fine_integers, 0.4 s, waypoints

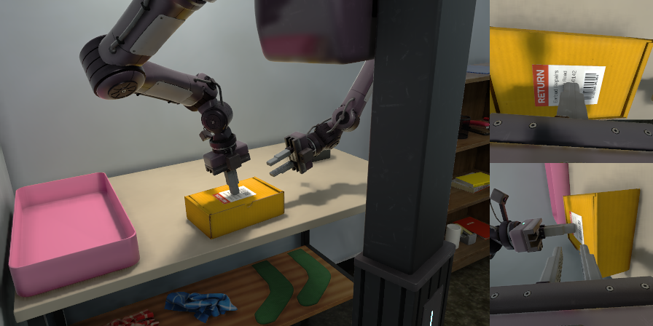R 343 -142 114, 19 95 -26, -6 -25 -97, 25. L 368 -15 82, -3 -17 -99, -20 -97 17, 0. Base. Camera -373 616 500, 70 -63 -33, -68 -73 -5
34310,-14182,11407,-18273,1835,-1313,2483,36787,-1458,8177,29553,-2971,-246,0,0,0,0

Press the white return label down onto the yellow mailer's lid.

34278,-14200,11442,-18278,1833,-1317,2484,36144,-4731,8511,29540,-2958,-267,180,11,1,-1
